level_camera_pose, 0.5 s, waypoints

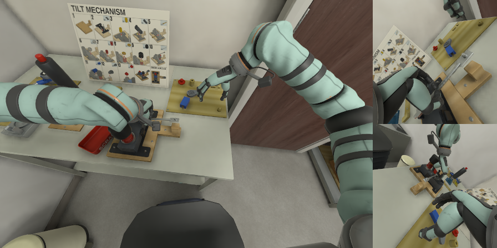R 98 316 307, -1 100 0, -100 -1 1, 61, tips 13 3 104, 20 76 106, 5 76 106. L -118 366 246, -2 100 0, -8 0 -100, 0, tips 15 -29 90, 16 -45 92, 5 -37 54. Base. Head -6 42. Camera 440, 2 85 53, 100 -3 0
R524579327499600500400499501061t500500500i500500500m500500500 L470591311498600500492500400000t500500500i500500500m500500500 B500500500 E500500

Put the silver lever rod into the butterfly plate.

Ri501500500 L471593312499600500491500400001t501496498i501504498
